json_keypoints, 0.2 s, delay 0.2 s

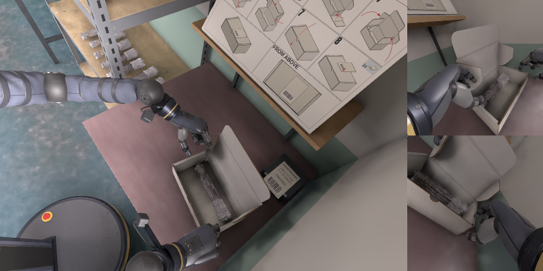R 568 -165 863, 33 -6 -94, 94 14 32, 26, tips 15 19 125, 15 76 125, 6 43 75, -10 40 66, -21 39 59. L 616 64 917, 4 -58 -81, -89 34 -30, 23, tips 15 -20 124, 15 -73 125, 7 -44 74, -10 -40 66, -21 -39 59. Base. Camera 470 -164 1528, 26 40 -88, 93 -34 13
{"right": {"points": [528.9, -157.9, 976.0, 546.9, -168.8, 855.7, 589.8, -162.2, 870.2], "thumb": [14.7, 18.7, 124.7], "index": [15.1, 75.6, 125.3], "middle": [6.2, 43.4, 74.7], "ring": [-9.6, 39.8, 66.3], "little": [-20.9, 39.4, 59.3]}, "left": {"points": [610.8, 134.0, 1013.9, 596.7, 71.3, 910.2, 635.5, 56.4, 923.1], "thumb": [14.9, -20.0, 124.2], "index": [15.2, -73.2, 125.1], "middle": [6.7, -43.7, 73.6], "ring": [-9.8, -39.7, 66.2], "little": [-21.0, -38.7, 59.4]}, "base": [0.0, 0.0, 0.000]}

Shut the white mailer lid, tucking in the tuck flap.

{"right": {"points": [530.0, -135.9, 1011.4, 549.4, -144.8, 891.2, 591.8, -139.0, 906.1], "thumb": [14.7, 18.8, 124.7], "index": [14.7, 74.6, 126.0], "middle": [6.1, 43.4, 74.8], "ring": [-9.6, 39.7, 66.3], "little": [-20.7, 39.4, 59.2]}, "left": {"points": [603.9, 171.5, 1018.8, 582.3, 115.2, 912.4, 627.0, 103.1, 920.0], "thumb": [14.9, -18.0, 124.2], "index": [15.2, -76.2, 125.1], "middle": [6.7, -43.7, 73.7], "ring": [-9.9, -39.8, 66.2], "little": [-20.8, -38.6, 59.4]}, "base": [0.1, 0.0, 0.000]}
